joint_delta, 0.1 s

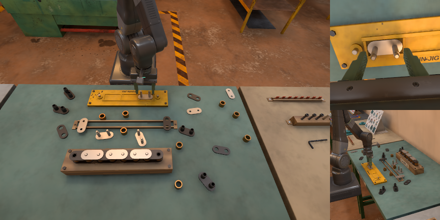R joints -33 16 126 0 38 33, 306 84 60, 0 0 -100, 1 -100 0, 64. Torso joints 441. Base. Camera 837 140 626, -60 5 -80, 2 100 5

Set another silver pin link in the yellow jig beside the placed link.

R515457459500584529500 B500500500
